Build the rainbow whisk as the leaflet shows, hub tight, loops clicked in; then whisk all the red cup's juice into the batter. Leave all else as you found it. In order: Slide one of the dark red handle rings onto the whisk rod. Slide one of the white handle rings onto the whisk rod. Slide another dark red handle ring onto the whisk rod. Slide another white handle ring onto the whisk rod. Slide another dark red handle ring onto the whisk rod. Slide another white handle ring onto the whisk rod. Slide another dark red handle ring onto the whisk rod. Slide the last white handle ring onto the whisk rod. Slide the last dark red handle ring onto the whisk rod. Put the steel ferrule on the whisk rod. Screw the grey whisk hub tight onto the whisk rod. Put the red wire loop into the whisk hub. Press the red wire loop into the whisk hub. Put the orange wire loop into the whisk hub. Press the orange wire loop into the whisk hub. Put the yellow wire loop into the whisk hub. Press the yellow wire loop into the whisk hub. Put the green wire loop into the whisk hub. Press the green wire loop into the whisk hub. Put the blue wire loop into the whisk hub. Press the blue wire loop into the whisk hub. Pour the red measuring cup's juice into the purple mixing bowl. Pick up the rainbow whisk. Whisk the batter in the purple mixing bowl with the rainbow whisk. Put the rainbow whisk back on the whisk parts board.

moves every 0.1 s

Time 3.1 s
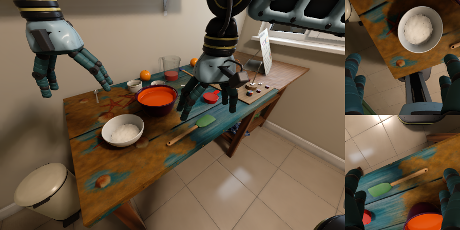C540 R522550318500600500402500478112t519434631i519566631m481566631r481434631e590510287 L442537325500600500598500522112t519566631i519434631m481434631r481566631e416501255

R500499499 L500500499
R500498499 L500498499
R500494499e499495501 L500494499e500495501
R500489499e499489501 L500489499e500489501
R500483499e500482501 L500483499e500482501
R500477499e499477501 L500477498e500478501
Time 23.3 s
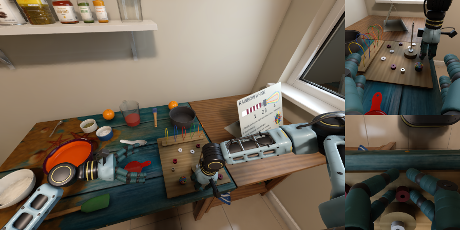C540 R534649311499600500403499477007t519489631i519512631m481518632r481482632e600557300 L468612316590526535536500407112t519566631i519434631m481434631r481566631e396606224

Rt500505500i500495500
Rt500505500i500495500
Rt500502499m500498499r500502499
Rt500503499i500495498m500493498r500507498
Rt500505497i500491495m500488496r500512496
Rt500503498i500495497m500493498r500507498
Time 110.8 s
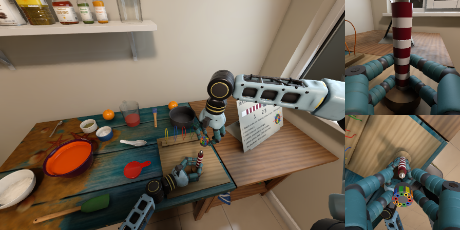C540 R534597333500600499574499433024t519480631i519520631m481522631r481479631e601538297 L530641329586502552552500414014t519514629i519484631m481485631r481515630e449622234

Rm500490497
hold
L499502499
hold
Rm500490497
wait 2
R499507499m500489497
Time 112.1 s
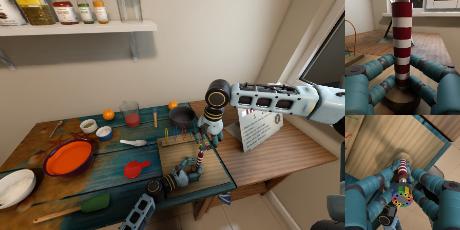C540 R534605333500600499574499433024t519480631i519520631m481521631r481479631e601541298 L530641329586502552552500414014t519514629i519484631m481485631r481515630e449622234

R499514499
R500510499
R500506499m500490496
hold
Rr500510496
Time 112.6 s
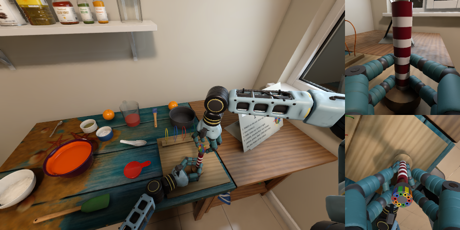C540 R534609333500600499574499433024t519480631i519520631m481520631r481479631e601543298 L530641329586502552552500414014t519514629i519484631m481485631r481515630e449622234

hold
Rm500490497
Rr500511497
hold
R499501500
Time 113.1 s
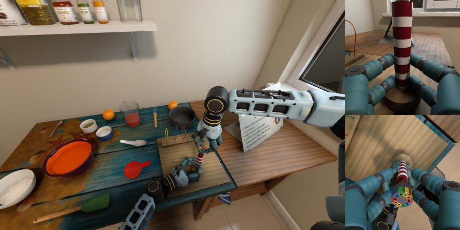C540 R534609333500600499574499433024t519480631i519520631m481520631r481479631e601543298 L530641329586502552552500414014t519514629i519484631m481485631r481515630e449622234

R499503499500503500500
R501503497500518500500m500490498e501499499 Lt499464475i500551443
R503501494500537500500
R504499491501553500500r500511497
R503500489500562499500e505498495
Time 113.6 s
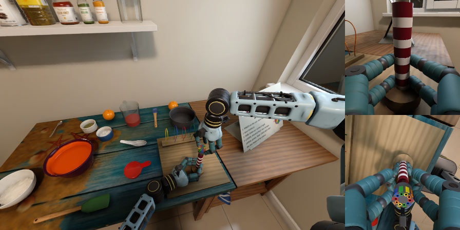C540 R535610332499600500545500411024t519480631i519520631m481521631r481479631e602543297 L530642329586502552552500414014t518514629i519484631m481485631r481515630e449622234

R501500489500566499500e504497496
R499500489500568500500e502496497
R496500489500568500500r500511498e500497499
R494500489500568500500e498497501
R492500491499568500500m500489497e496497503
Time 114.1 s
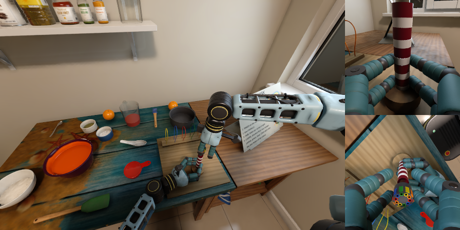C540 R535610327500600500446500416024t519480631i519520631m481521631r481480631e603542296 L530641329586502552552500414014t518514629i519484631m481485631r481515630e449622235

R491500492499568500500m500488496e495496504
R490500495499568500500e494497505
R489500496500568500500e491495506
R488500499500568500500e490495507
R488500501500567500500e490495507
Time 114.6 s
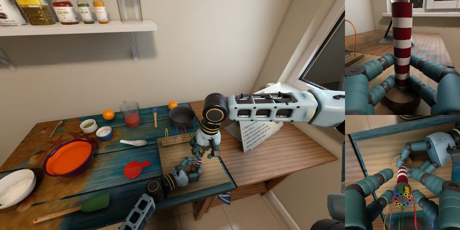C540 R531610325500600500400500504024t519480631i519520631m481521631r481479632e600539298 L530641329586502552552500414014t518514629i519484631m481485631r481515630e449622235

R489500503500567501500r500511496e489495507
R490500505500568501500e490495506 L500502498500500500500t500465476m500551445
R492500507500568501500e490496506
R493500509500568500500e492496505
R496500510500568500500e493497504
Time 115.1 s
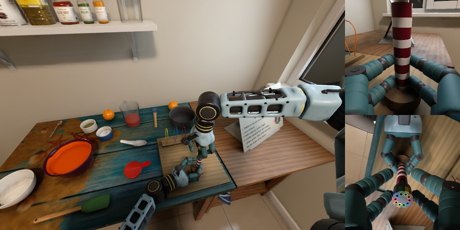C540 R527610328500600500453500588024t519480631i519520631m481521631r481479631e596537301 L530641329586501552552500414014t518514629i519484631m481485631r481515630e449622234

R498500510500568500500e495497503
R500499510500568501500e497497501
R502500509501567501500r500512496e498496500
R504500509501567500500e500497499
R506500508501567500500e501496498
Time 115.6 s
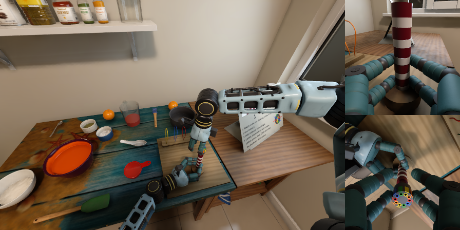C540 R527610332500600500553500585024t519480631i519520631m481521631r481479631e594536302 L530641329586501552552500414014t518514629i519484631m481485631r481515630e449622234

R508500506500568500500
R509500505500567500500
R510500502500562500500
R509499501500554499500e504497496
R505499499500536499500e502495497
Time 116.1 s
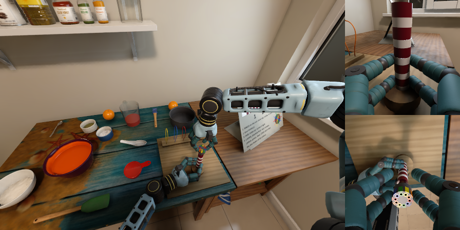C540 R531610334499600500600501504024t519480631i519520631m481521631r481479631e596535300 L530641329586501552552500414014t518514629i519484631m481485631r481515630e449622234

R502500499 L499502499
hold
Rr500512496
hold
hold
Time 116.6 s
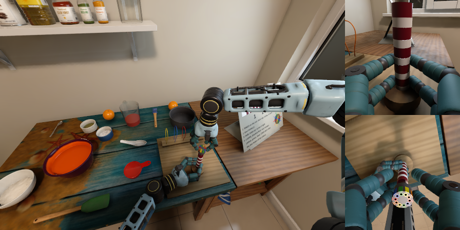C540 R532610334500600500599500488024t519480631i519520631m481521631r481479631e596534300 L530641329586501552552500414014t518514629i519484631m481485631r481515630e449622234

hold
Lt500465478i500551442
R499500500r500513497
hold
Lt500464476i500550443
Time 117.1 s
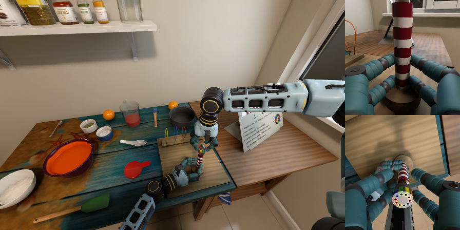C540 R532611335500600500599500489024t519480631i519520631m481521631r481479631e596534300 L530641329586501552552500414014t518515630i519485630m481485631r481515630e449622234

Rm500488496
hold
Rr500512496
hold
Rm500487496
hold
Rt500492500i500508500m500495497r500504497
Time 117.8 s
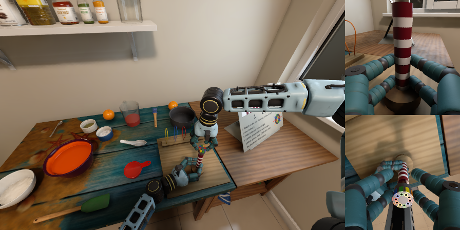C540 R532611335500600500599500489024t519480631i519520631m481521631r481480631e596534300 L530641329586501552552500414014t518515630i519485630m481485631r481515630e449622235

Rt500490500i500510500m500499498r500500498
Ri500509500m500501498r500498498
Rm500502499r500497499
Rm500503500r500496500
Rm500504500r500494501
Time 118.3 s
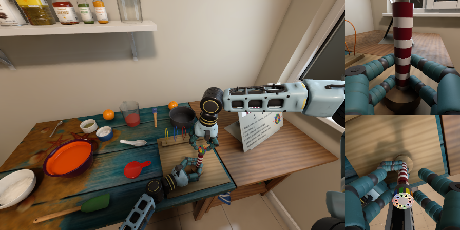C540 R532611335500600500599500489044t519470631i519530631m481524630r481476629e596534300 L530641329586501552552500414014t518515630i519485630m481485631r481515630e449622234

Rm500505501r500494502
Rm500505501r500495501
R499500499501495500500m500504501
R496500499501478500500
R493499498500459500500
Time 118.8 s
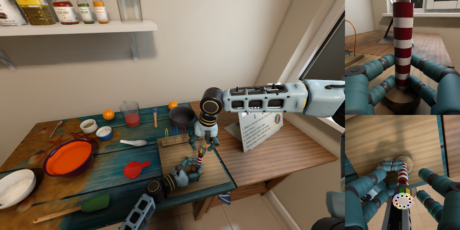C540 R531611335500600501600500497044t519470631i519530631m481530631r481470631e596535300 L530641329586501552552500414014t518515630i519485630m481485631r481515630e449622234

R491499497500443500500e495502504
R490499495500436500500e495502504
R490500493500433500500e497502503
R492499492500432500500e498503503
R494499491500432500500e499503502
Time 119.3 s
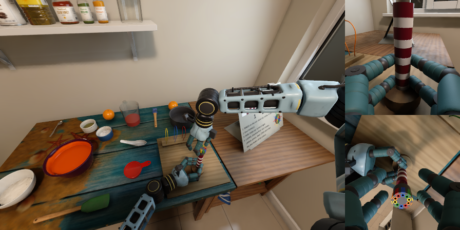C540 R527610333500600500560500580044t519470631i519530631m481530631r481470631e594536301 L530641329586501552552500414014t518515630i519485630m481485631r481515630e449622234

R496499489500432500500e502504500
R498500488500432500500e503505499
R500500488499431500500e505504498
R503499489499431500500e506504497
R505499490500432500500e507505496
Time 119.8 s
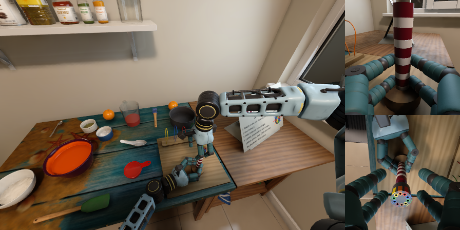C540 R527610328500600500460500592044t519470631i519530631m481530631r481470631e596537301 L530641329586501552552500414014t518515630i519485630m481485631r481515630e449622234

R507500491500432500500e509505495
R508500493500432500500e508505495
R509500495500432500500e507504495
R510500497500432500500
R510499499500431499500
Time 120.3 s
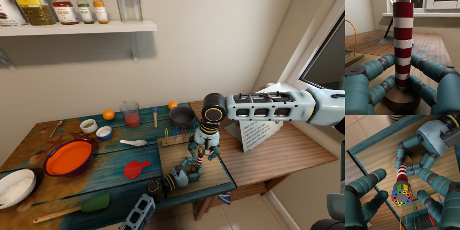C540 R531611325500600500401500511044t519470631i519530631m481530631r481470631e600540298 L530641329586501552552500414014t518515630i519485630m481485631r481515630e449622234

R510499501500431499500
R509499503500431499500e506504496
R508500505500432500500e503502497
R506500507500432500500e503502498
R505499509500432500500e502502499
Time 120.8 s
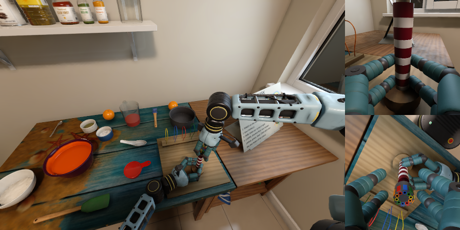C540 R535610327500600500441500419044t519470631i519530631m481530631r481470631e603542296 L530641329586501552552500414014t518515630i519485630m481485631r481515630e449622234

R503499510500431499500e499502502
R501499510501431499500e497501503
R498500510501431500500e496501504
R496500509501434500500e495499504
R495500508500438500500
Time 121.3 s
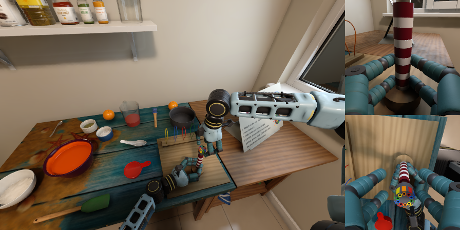C540 R535611332500600500541500409044t519470631i519530631m481530631r481470631e602542297 L530642329586501552552500414014t518515630i519485630m481485631r481515630e449622234

R495499506500449500500
R496499503500468500500
hold
R499499499501496500500
Li500550444m500550444r500449446
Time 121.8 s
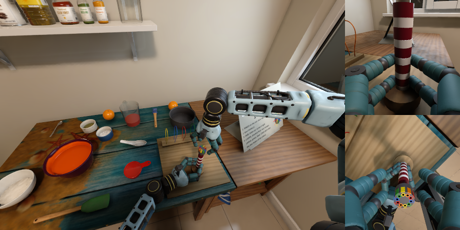C540 R534610334500600500578500438044t519470631i519530631m481530631r481470631e601543299 L530641329586501552552500414014t518515630i519485630m481485631r481515630e449622234

hold
R499500499500500500500
R500500498
R500499497
R500499497
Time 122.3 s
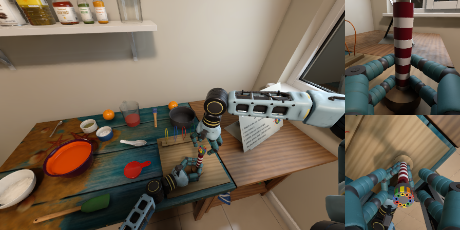C540 R534610333500600501578500438044t519470631i519530631m481530631r481470631e601543298 L530641329586501552552500414014t518515630i519485630m481485630r481515630e449622234

hold
hold
Rt500503500i500498500m500498500r500502500
Rt500512500i500488500m500488500r500512500
hold
Rt500508498i500489498m500489498r500511498
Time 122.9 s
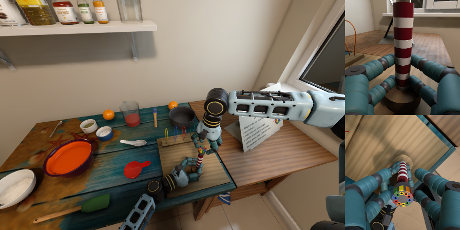C540 R534610333500600501578500438027t519479631i519522631m481522631r481477631e601543298 L530641329586501552552500414014t518515630i519485630m481485630r481515630e449622234

Rt500521491i500468485m500468485r500532485
Rt500532481i500455467m500453467r500547467
Rt500528482i500461468m500452464r500548464
Rt500488505i500516507m500498501r500502501
Ri500517508m500498501r500502501
